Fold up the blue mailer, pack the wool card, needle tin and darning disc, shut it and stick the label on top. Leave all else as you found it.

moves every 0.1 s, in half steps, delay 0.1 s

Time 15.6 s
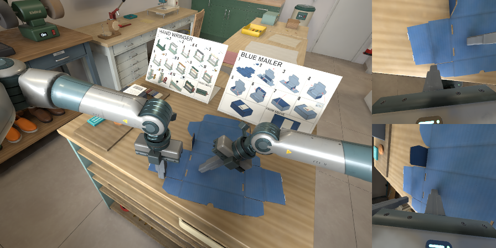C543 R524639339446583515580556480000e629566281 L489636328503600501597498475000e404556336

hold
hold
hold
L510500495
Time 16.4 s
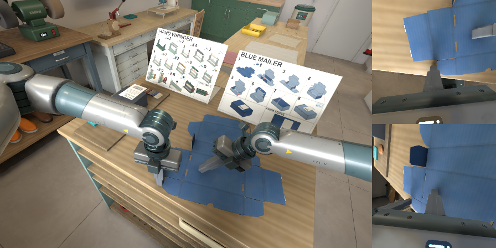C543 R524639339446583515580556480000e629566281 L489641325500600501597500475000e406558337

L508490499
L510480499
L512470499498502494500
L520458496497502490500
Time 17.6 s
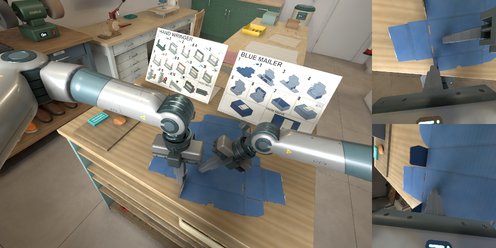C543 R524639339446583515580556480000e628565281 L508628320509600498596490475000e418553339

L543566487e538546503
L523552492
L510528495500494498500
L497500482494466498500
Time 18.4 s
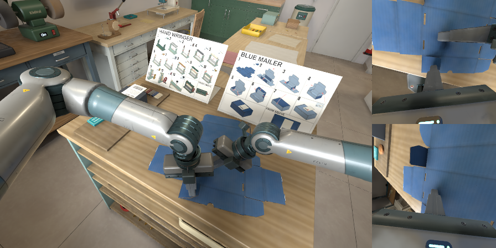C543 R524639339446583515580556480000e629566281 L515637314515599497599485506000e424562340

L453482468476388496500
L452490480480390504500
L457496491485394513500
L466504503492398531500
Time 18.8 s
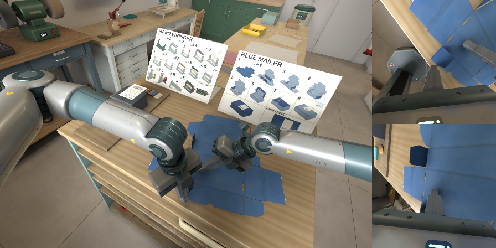C543 R524639339446583515580556480000e629566281 L508633308520598496574488566000e415564338

L475506510499404540500
L485506511503432534500
Le541484507
hold
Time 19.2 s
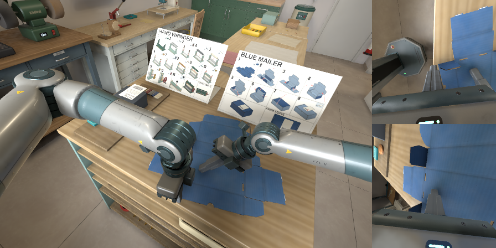C543 R524639339446583515580556480000e629566281 L503634308501600500528500596000e424562340

hold
hold
hold
hold
hold
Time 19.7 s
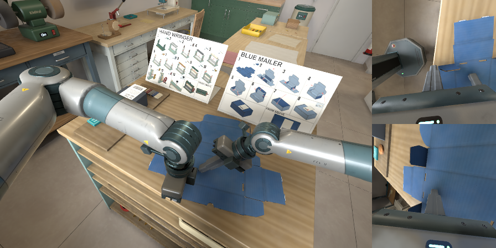C543 R524639339446583515580556480000e629566281 L503634309500600501525500597000e425561340

L500502502
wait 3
L501498512
L504494524
L507480534
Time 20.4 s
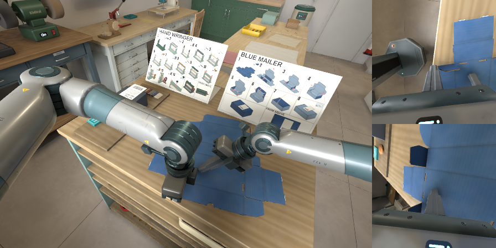C543 R524639339446583515580556480000e629566281 L503634309500600501525500597000e425561340

L509468539
L514460553500498500500
L517462565
L520472577
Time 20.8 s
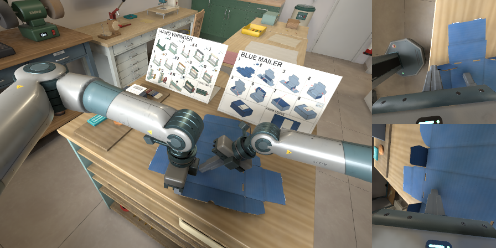C543 R524639339446583515580556480000e629566281 L504630314499600499525501597000e424558340

L520486583
L520504583
R498526494 L518520575
L512526555
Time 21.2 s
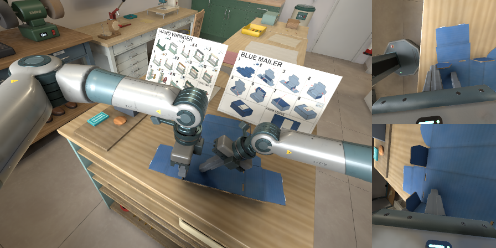C543 R524639339446583516580556480000e629566281 L507625326499600499525501597000e424555340

L506520532500500500500
L501484512490500503500
L498448500480500506500
L498440498482500503500
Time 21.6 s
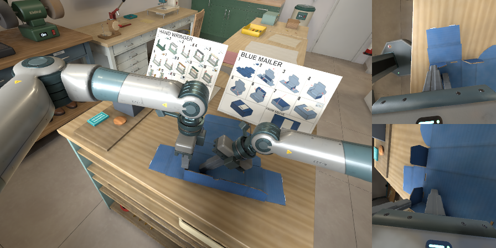C543 R524639339446583515580556480000e629566281 L509625333499600498525503597000e425556340

hold
hold
hold
hold
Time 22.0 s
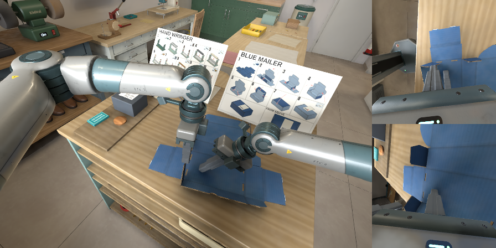C543 R524639339446583515580556480000e629566281 L509618332497599490525510596000e426552340

hold
L506498528496500502540
L514496557492502503540
L523496587488502503540
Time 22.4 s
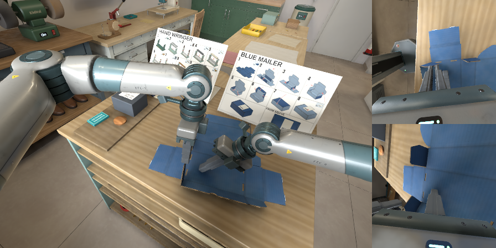C543 R524639339446583515580556480000e629566281 L509618334497599489525512596024e426552340

L526496602486502503540
L528496608486502505540
L528500606488502505540
L523522587490502503539
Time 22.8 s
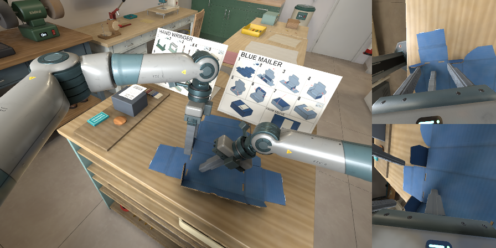C543 R524639339446583515580556480000e629566281 L514617351494598480525520595103e434553341

L515548561
L507576534498500500500
L501584514500500500500
L495562492
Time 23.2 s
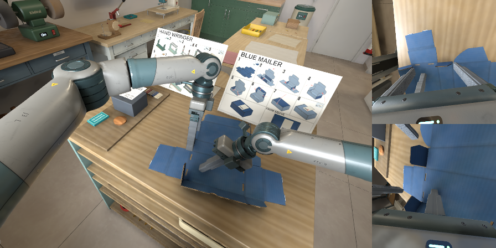C543 R524639339446583515580556480000e629566281 L517625361493597476526525593128e444557341

L490526475e486510501
L487490465
L487466459
L484460445
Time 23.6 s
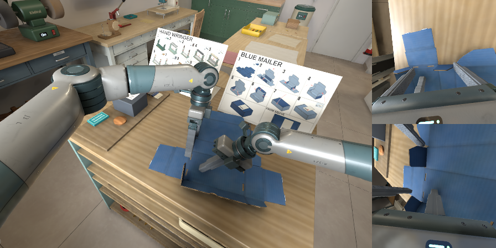C543 R524639339446583515580556480000e629565281 L516629358493597478525523594128e442560341

L481462431
L478476419500500500500
L475492414504500500500
L473512412506502500500
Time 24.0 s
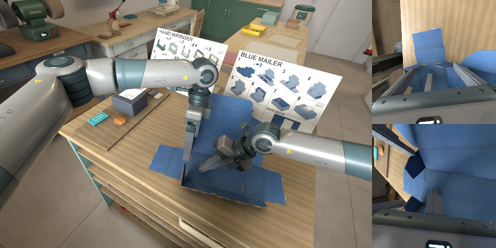C543 R524639339446583515580556480000e629565281 L514622349495598482526519595128e435555341

L473526414506502498500
L478530427506500498500
L482530443506500498500
L489528465512500497500
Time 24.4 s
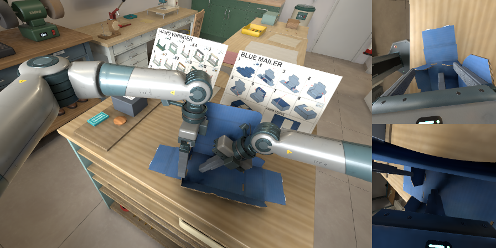C543 R524639339446583515580556480000e629566281 L510624337497600491526509596128e428555341

L492526479514500497500
L498510504510500497500
L506494532
L512488553
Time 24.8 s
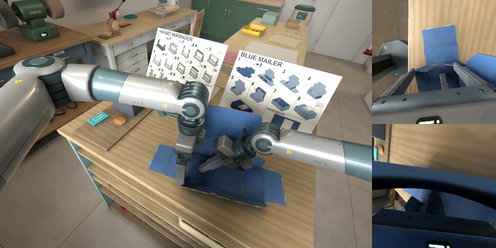C543 R524639339446583515580556480000e629566281 L510626335500600502526498596128e425556340

R502520496 L515494559
R512490493496502496500 L509502543496500502500
R523458492496504496500
R525454492
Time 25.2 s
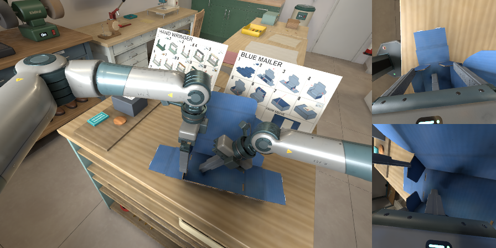C543 R525639339446583515580556479000e629565281 L512623344500600502526498597128e427554340

hold
R506484494500500500500
hold
hold
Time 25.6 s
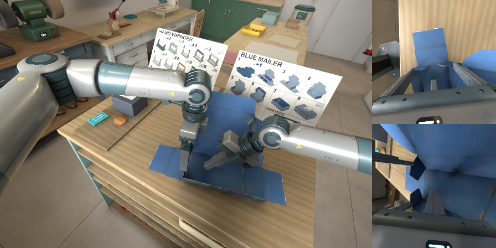C543 R528633338447584515581555478000e631562279 L512623345500600502526498597128e427554341

hold
hold
R533478487489518513516 L498518496496500500460
R566454475476534528500 L498526496496500500460
R596436467467548541500 L498536494496500502460
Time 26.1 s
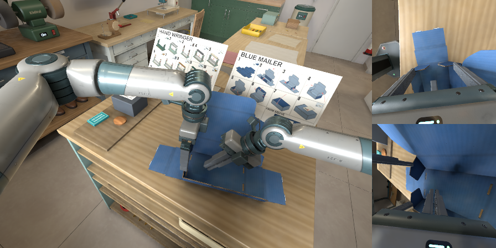C543 R530632337445582515578557472016e632562278 L512623345500600502526498596111e427554341

R603430462463552545500 L500540494494500500460
R602432466462554547500e576506370 L500538496491500491466
R594434471458556547500 L500526500490500479500e453534494
R580440476440558549500 L498524502490500471500e437536491
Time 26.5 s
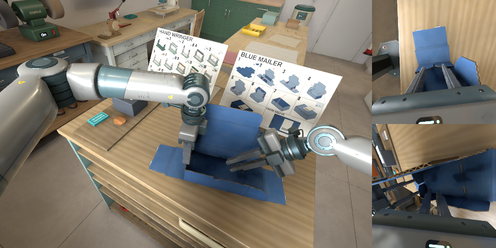C543 R547620331430570518548564440016e647563257 L512626344503600500526500596053e426556340

R567446479420560550500 L500524502492500469500
R555452482404560556500 L498524502494500476500
R549454486398560556500
R547456488398560558500e513506459
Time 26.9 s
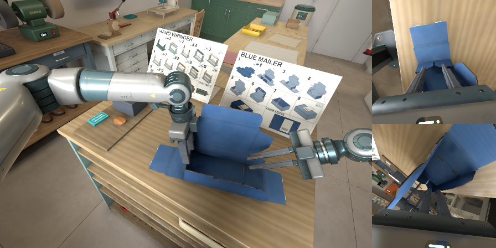C543 R559611327418555516505535407016e653564243 L512626344519598495527500596052e416560339

R547456490398558558500e513498459
R546456494398560558500
R542456499398558556500
R532460504392550553500
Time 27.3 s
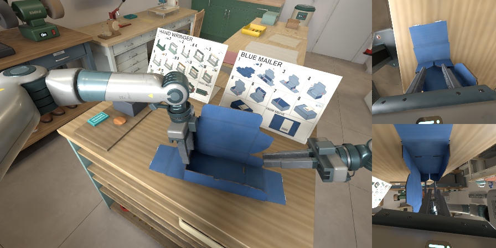C543 R567604326409536520470473409016e656564235 L512626344520598494527500596052e414561338

R523462508387540549500
R511462515381530547500e496482522
R504462520379524547500
R500462522379522547500
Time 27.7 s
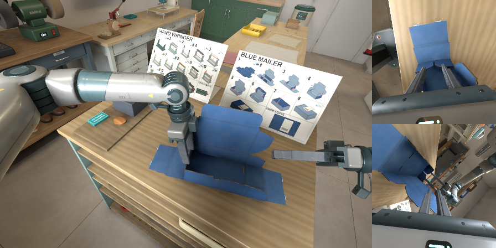C543 R571598327405523522469416455016e657562232 L512626344520598494527500596052e414561338

R498464522379522547500
R500464524379522547500e494484525
R498464526379520547500e494478525
R496464532377518548500
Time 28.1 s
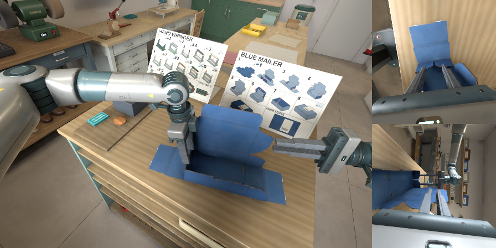C543 R571591331403512522494403524016e656560237 L512626344520598494527500596052e414561338

R493466539377516546500
R486468547375512544500
R482470554377508542500e480468556 Le502512500
R482472552387504539500e477468560
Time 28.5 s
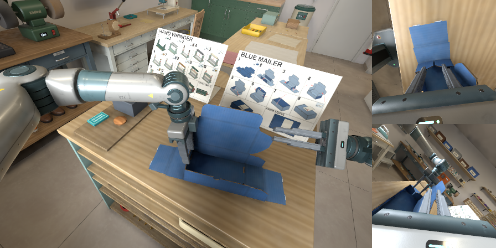C543 R570586337403503525519445581016e654556242 L512626344520598494527500596052e414561338

R483476545402502532500
R488484531435502521500
R493492517
hold
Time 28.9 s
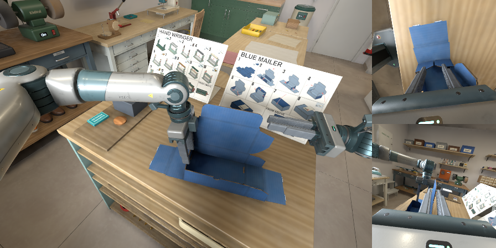C543 R568582344403500526526496597016e651551250 L512626344520598494527500596052e414561338

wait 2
R498500502500500500500
hold
R488500505
R471500510504498500500
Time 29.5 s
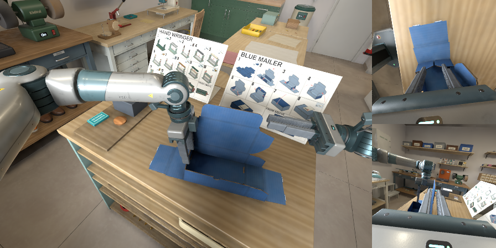C543 R567582345403500526526498597016e651550250 L512626344520598494527500596052e414561338

R453500516518498495500
R441500519537498489500
R447500510565500481500
R464502499590500475500e498528502
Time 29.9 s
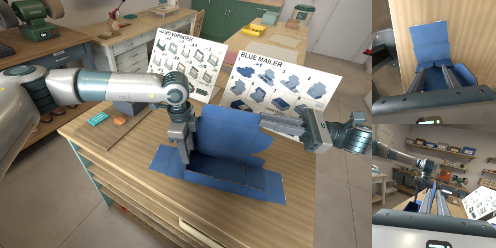C543 R559582347403500525524479595016e649553255 L512626344520598494527500596052e414561338

R479504486610500471500e507534483
R488510477622500468500e510544475
R492516471626500466500e512546471
R492522469626500466500
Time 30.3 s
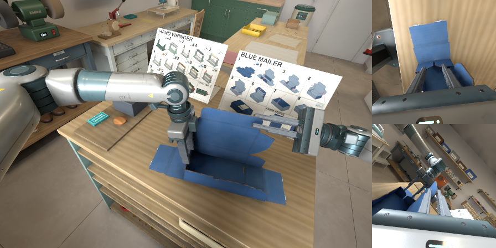C543 R556583344403500525517428567018e650557252 L512626344520598494527500596052e414561338

R492530473626500466500
R494538478626500466500
R495544484626502464500
R497546488628502464500e499558482
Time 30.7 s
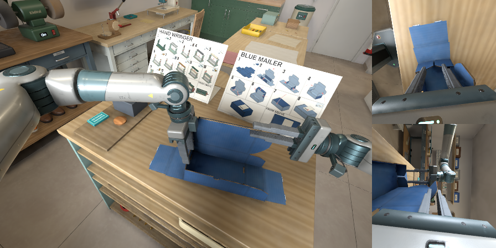C543 R555587340403500525501400502018e651566247 L512626344520598494527500596052e414561338

R498546496628502464500
R500544506626500464500
R503544514626500464500
R503542518626500464500e481562508
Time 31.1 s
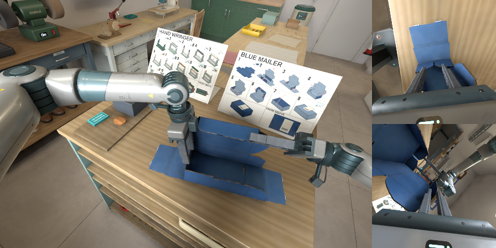C543 R555594339403500526482426435017e651576244 L512626344520598494527500596052e414561338

R503534516604500472500e483550507
R503522512565500483500
R500504502508500497500
R498484494447502512500
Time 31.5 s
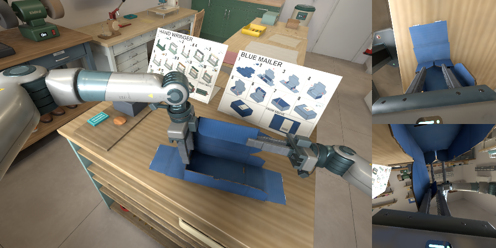C543 R556599341403500525476473407017e648584245 L512626344520598494527500596052e414561338

R495470488402500526500
R495460486378500534500e516438501
R497460486370500534500
R499464492368500534500
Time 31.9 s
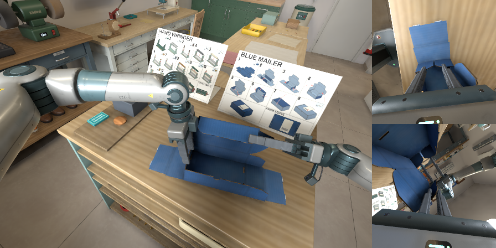C543 R555595339403500526483426435017e650579245 L512626344520598494527500596052e414561338

R504470494368500534500
R508476497370500536500e505444510
R527484492390500529500e508450497
R559492481427498516500
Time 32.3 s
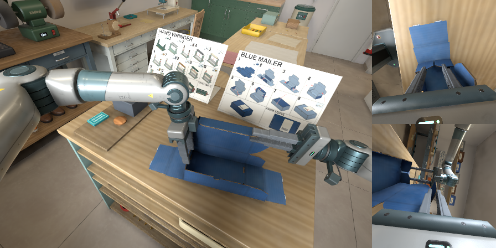C543 R556590338403500525501400504016e652569245 L512626344520598494527500596052e414561338

R572506466481494493500
R559520453542484469500
R536532445584476447500
R524538444606472438500e513482461
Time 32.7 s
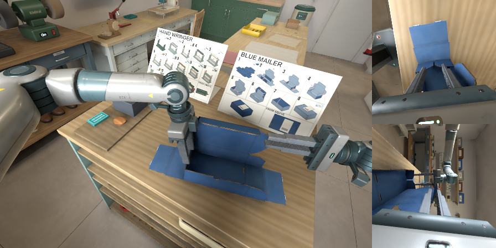C543 R566591332403507521495401510016e654563240 L512626344520598494527500596052e414561338

R520540444613472433500e515476455
R522540446613472433500
R520542446613466433500
R518544448609460433500
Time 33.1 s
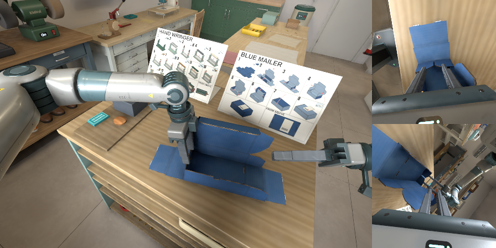C543 R570598323407532519463424447016e657560232 L512626344520598494527500596052e414561338

R512552447603448434500
R506560445597438432500
R502566444593432429500e504488478
R502568446591430427500e504488476
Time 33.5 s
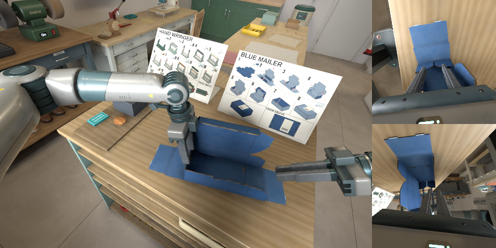C543 R572607314418555519468485406016e659559224 L512626344520598494527500596052e414561338

R504568448589428427500e504488474
R504566450587428427500
R505552461572442440500
R502530478543464463500
